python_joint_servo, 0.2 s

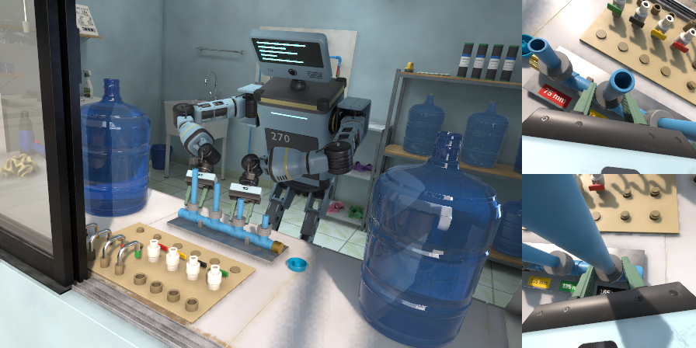R joints 104 37 -103 102 36 -51 70, 606 -131 88, 64 20 -75, 30 -95 0, 45. L joints 101 15 -99 89 35 -83 102, 607 69 87, 63 21 -75, 31 -95 1, 45. Torso joints 426. Base. Camera 1599 672 608, -84 -45 -29, -50 86 10
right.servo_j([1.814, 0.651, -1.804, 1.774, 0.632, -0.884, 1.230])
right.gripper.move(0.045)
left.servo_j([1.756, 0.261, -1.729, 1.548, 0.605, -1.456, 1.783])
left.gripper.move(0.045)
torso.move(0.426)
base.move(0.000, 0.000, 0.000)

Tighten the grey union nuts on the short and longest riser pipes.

right.servo_j([1.752, 0.507, -1.730, 1.727, 0.546, -1.281, 1.609])
right.gripper.move(0.035)
left.servo_j([1.796, 0.425, -1.788, 1.686, 0.590, -1.123, 1.486])
left.gripper.move(0.035)
torso.move(0.427)
